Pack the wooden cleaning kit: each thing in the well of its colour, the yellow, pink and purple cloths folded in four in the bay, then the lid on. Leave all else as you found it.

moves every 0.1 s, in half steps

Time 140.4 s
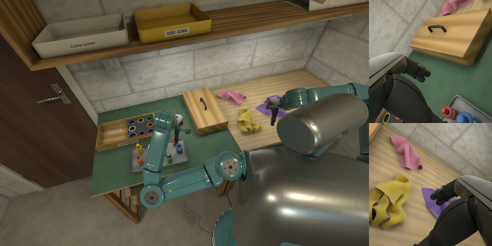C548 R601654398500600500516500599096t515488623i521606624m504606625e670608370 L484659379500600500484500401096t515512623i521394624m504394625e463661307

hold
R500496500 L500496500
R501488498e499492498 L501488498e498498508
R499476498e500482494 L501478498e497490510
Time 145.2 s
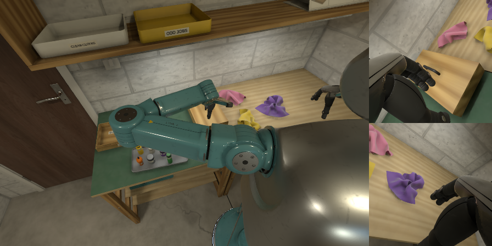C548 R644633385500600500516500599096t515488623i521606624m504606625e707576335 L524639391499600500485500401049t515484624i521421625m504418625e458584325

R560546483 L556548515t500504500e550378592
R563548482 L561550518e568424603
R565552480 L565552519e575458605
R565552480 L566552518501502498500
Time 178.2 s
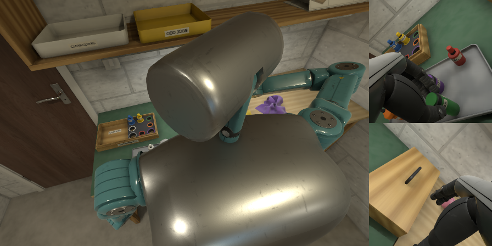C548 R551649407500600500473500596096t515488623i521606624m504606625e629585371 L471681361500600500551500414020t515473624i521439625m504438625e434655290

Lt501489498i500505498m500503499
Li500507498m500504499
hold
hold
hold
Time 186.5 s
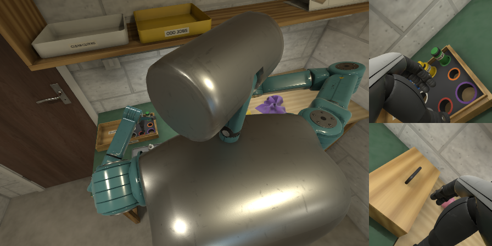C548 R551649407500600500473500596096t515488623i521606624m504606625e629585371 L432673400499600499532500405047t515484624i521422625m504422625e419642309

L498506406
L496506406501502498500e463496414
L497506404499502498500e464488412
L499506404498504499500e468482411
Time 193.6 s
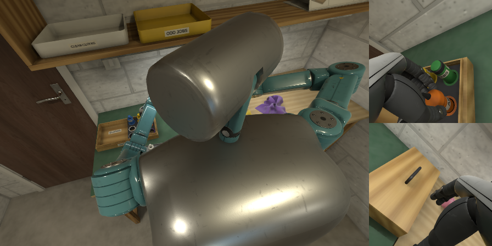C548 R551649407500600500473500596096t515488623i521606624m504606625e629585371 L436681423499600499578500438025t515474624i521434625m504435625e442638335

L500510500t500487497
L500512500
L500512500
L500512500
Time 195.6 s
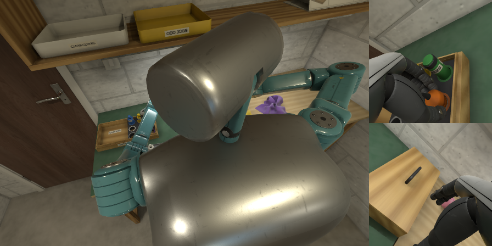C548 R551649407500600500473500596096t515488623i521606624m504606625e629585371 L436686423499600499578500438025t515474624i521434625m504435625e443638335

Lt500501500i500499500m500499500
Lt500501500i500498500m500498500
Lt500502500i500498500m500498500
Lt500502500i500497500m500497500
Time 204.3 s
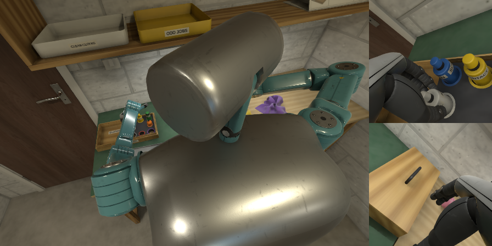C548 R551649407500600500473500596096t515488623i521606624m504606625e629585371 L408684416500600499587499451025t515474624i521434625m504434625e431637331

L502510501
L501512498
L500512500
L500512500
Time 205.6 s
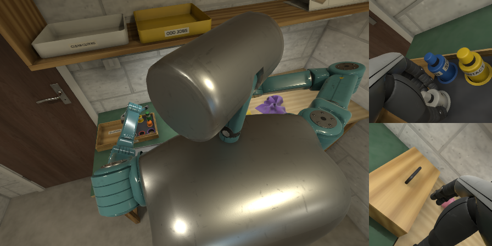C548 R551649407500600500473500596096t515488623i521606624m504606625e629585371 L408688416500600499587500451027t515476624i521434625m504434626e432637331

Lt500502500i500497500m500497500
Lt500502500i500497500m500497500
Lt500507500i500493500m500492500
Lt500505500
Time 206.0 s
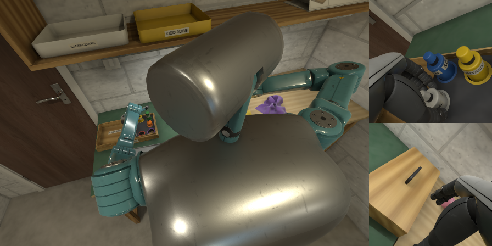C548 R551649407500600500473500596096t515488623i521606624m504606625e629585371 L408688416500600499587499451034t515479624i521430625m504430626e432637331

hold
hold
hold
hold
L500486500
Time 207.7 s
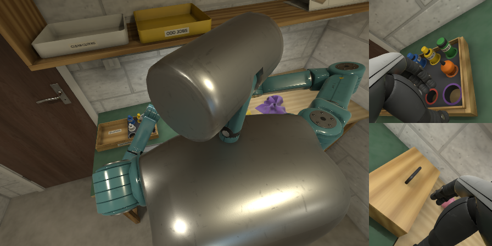C548 R551649407500600500473500596096t515488623i521606624m504606625e629585371 L444676401499600500571501429043t515482624i521424625m504423626e434647318

L586506463498518499500
L586506463500520500500
L586504463501520498500
L585504463499518498500
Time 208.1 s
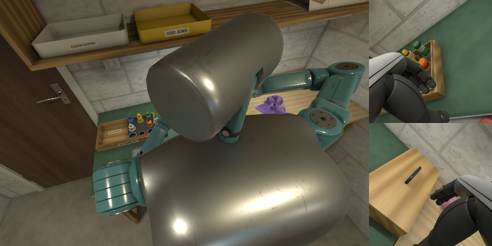C548 R551649407500600500473500596096t515488623i521606624m504606625e629585371 L463677393500600500560500420043t515482624i521424625m504423626e440651314

L582508464498518499500
L570514469500516500500e519510491
L554524477500512500500
L528530489
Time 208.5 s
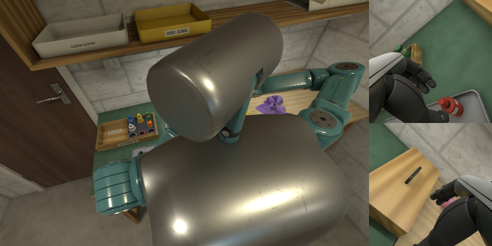C548 R551649407500600500473500596096t515488623i521606624m504606625e629585371 L476681387499600500551500414043t515482624i521424625m504423626e444654312

L509534496
L501536498
L500534500
L500526500
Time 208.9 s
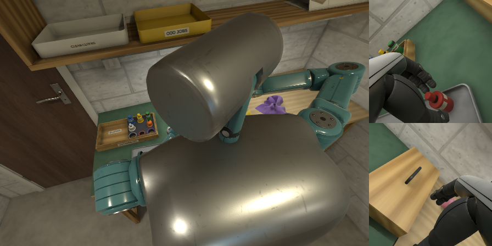C548 R551649407500600500473500596096t515488623i521606624m504606625e629585371 L477688387499600500551500414043t515482624i521424625m504423626e445655310

L500516500
hold
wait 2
Lt500495500i500505500m501506500
hold
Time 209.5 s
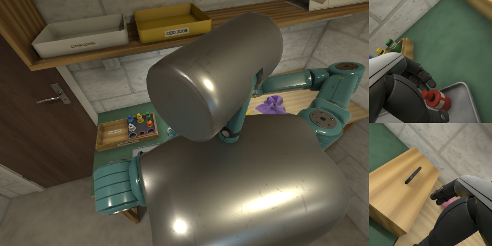C548 R551649407500600500473500596096t515488623i521606624m504606625e629585371 L477689387500600500551500414042t515481624i521425625m504424626e445655309

Lt500495500i500505500m500506500
Lt500496500i500505500m500506500
Lt500496500i500505500m500506500
Lt500496500i500505500m500506500
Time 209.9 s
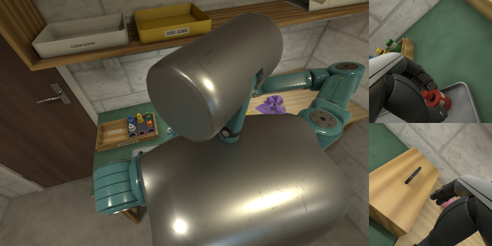C548 R551649407500600500473500596096t515488623i521606624m504606625e629585371 L477689387500600500551500414028t515476624i521432625m504433626e445655309

Lt500496500i500505500m500506500
Lt500496500i500505500m500506500
Lt500501500i500503500m500501499
Lt500494499i500503499m500502499
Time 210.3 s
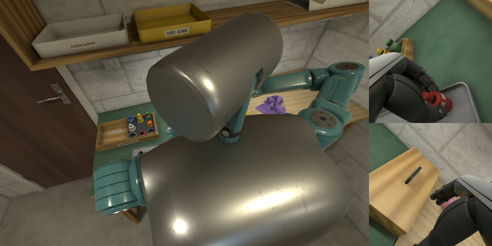C548 R551649407500600500473500596096t515488623i521606624m504606625e629585371 L477689387500600500551500414023t515475625i521436626m504437626e445655309

L500502500t501487497i500505498m500503498
Lt501482495i500508497m500505498
Lt501489497i500505498m500504498
hold
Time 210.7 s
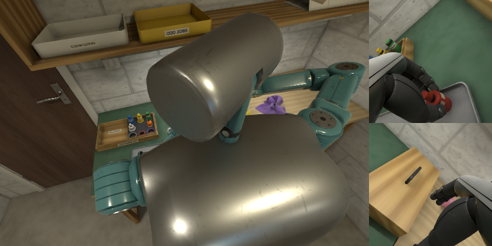C548 R551649407500600500473500596096t515488623i521606624m504606625e629585371 L477689387500600500551500414021t516472624i522436625m504437625e445655309

Li499506498
hold
hold
L500488500
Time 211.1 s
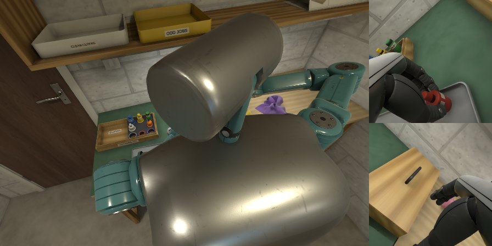C548 R551649407500600500473500596096t515488623i521606624m504606625e629585371 L477689387500600500551500414021t516472624i521436625m504437625e445655309

L500474500
L500458500
L498450501
L484452506500496500500
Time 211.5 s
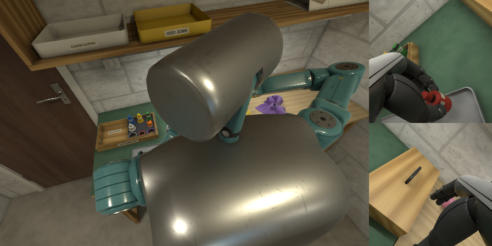C548 R551649407500600500473500596096t515488623i521606624m504606625e629585371 L477681387500600500551500414021t516472624i521436625m504437625e445654311

L465460514500488500500e487488519
L442478522500480500500
L426492528500474500500
L418500528502472501500
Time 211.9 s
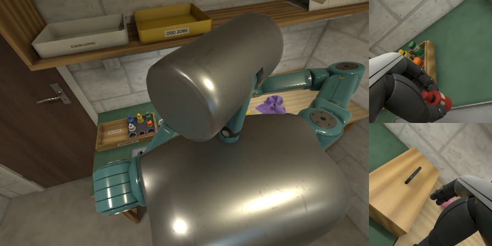C548 R551649407500600500473500596096t515488623i521606624m504606625e629585371 L465676391500600500562500422021t516472624i521436625m504437625e442652314

L418500530502472501500
L417500532502472501500
L418500530502472501500
L418500530502472501500e480482520
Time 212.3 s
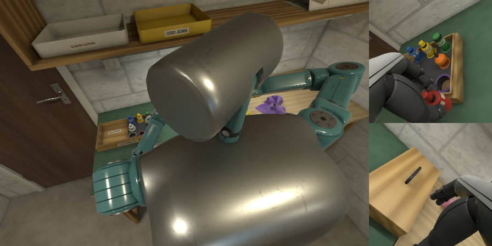C548 R551649407500600500473500596096t515488623i521606624m504606625e629585371 L447676398500600501577501437021t516472624i521436625m504437625e439650317

L418498530502472501500
L418498530502472501500t500490498i500506499
L424502527502474501500t500488497i500507498
L445514520502482501500t500487497i500508498m501505499
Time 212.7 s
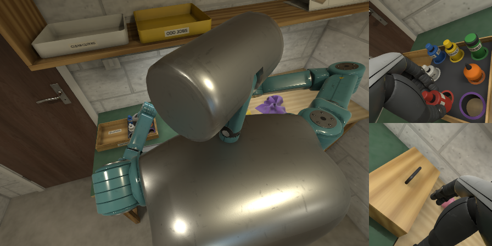C548 R551649407500600500473500596096t515488623i521606624m504606625e629585371 L430676404500600502589501454021t515472624i521436625m504437625e435645322

L468526512502488501500t501485496i499509497m501505498
L486524505
L498514501t501490498i499505499m500504499
Lm500504499
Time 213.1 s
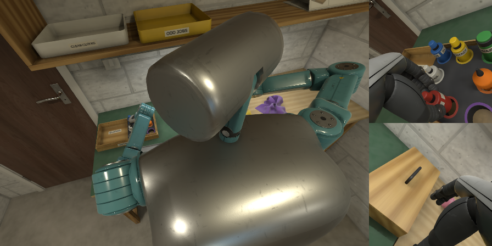C548 R551649407500600500473500596096t515488623i521606624m504606625e629585371 L425681406500600503591501459021t515472624i521436625m504437625e436645322

L500502500
L500502500i500506498
hold
hold
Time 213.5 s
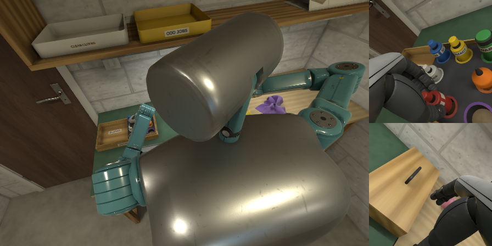C548 R551649407500600500473500596096t515488623i521606624m504606625e629585371 L425681406500600503591502459021t515472624i521436625m504436626e436645322

hold
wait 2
L501502498
L502504499499500502500
L502506499
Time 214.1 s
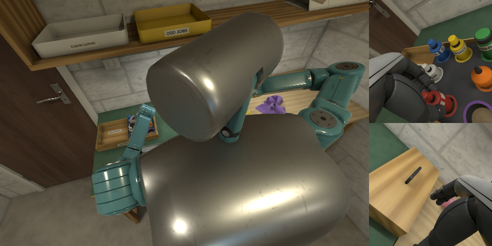C548 R551649407500600500473500596096t515488623i521606624m504606625e629585371 L426682405499600503591502459021t515472624i521436625m504436626e436646322

L502508501501500502500
L500510500
L500510500500500500500
L500510500
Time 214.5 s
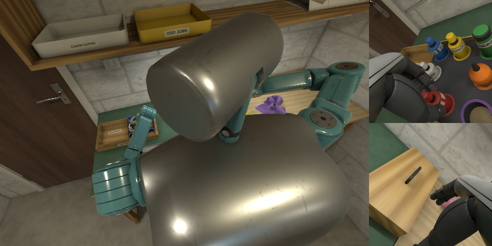C548 R551649407500600500473500596096t515488623i521606624m504606625e629585371 L426684405498600503591503459021t515472624i521436625m504436626e436646321

L500512500
L500512500
L500510500
L500510500
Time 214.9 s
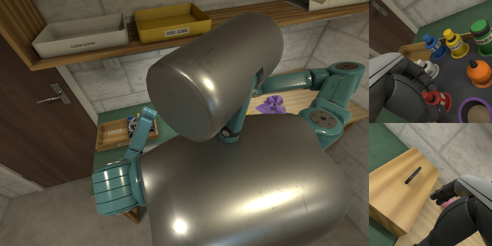C548 R551649407500600500473500596096t515488623i521606624m504606625e629585371 L425686405498600503591503459021t515472624i521436625m504436626e437646321

L500512500
L500512500
L500510500
L501508498
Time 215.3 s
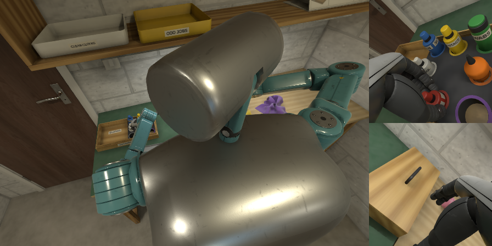C548 R551649407500600500473500596096t515488623i521606624m504606625e629585371 L425688405498600503591503459021t515472624i521436625m504436626e437647321

L501506498
Lt501490497m500505498
L500500500500500500500t501488497i499507498
Lt501486496i499509498m500506498
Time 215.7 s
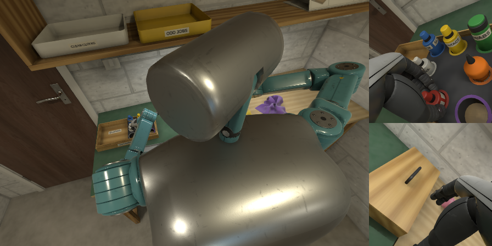C548 R551649407500600500473500596096t515488623i521606624m504606625e629585371 L426688405498600503591503459021t515472624i521436625m504437626e437647321

hold
hold
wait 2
Lt501487496i500508497
Lt500494499i500504499m500503499
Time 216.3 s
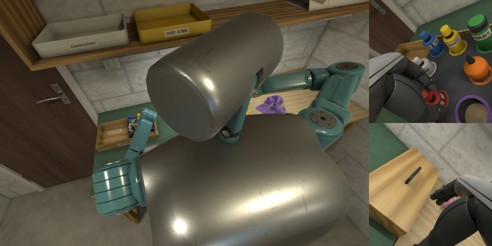C548 R551649407500600500473500596096t515488623i521606624m504606625e629585371 L426688405498600503591503459020t515472624i521436625m504437626e437647321

Lt500501500i500499500m500499500
hold
Lt500501500i500498500m500498500
Lt500502500i500498500m500498500
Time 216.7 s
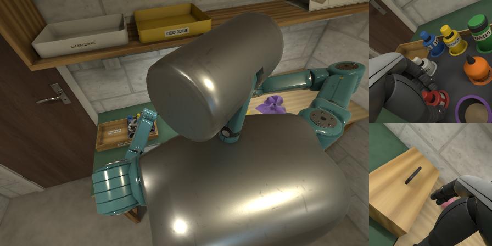C548 R551649407500600500473500596096t515488623i521606624m504606625e629585371 L425688405498600503591503459024t515474624i521434625m504435626e437647321

Lt500503500i500497500m500497500
Lt500507500i500494500m500493500
Lt500507500i500495500
Lt500506500i500497500m500496499
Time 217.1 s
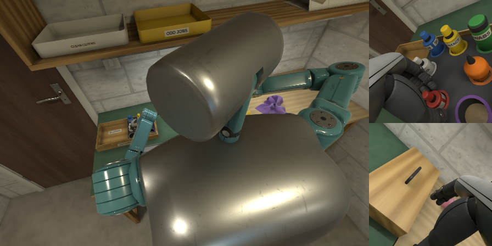C548 R551649407500600500473500596096t515488623i521606624m504606625e629585371 L425688405498600503591503459036t515480624i521428625m504428626e437647321

Lt500504500
hold
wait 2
L500498500t500499500
L500488500
